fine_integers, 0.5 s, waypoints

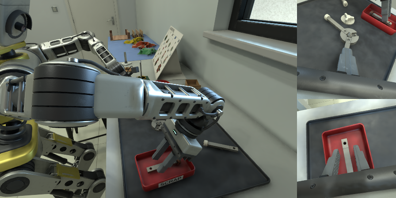R 331 -477 38, -56 14 -82, 24 97 0, 32. L 423 -242 53, 18 -82 -55, -98 -21 0, 0. Base. Camera 179 -692 414, 43 73 -53, 85 -53 -4
33138,-47742,3849,-3080,-25117,-1031,3190,42333,-24186,5305,18186,-14659,9845,0,0,0,0

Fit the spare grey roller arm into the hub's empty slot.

37778,-49008,5969,4305,-27179,-1226,3190,42318,-24167,5315,18183,-14658,9851,0,-1,0,0
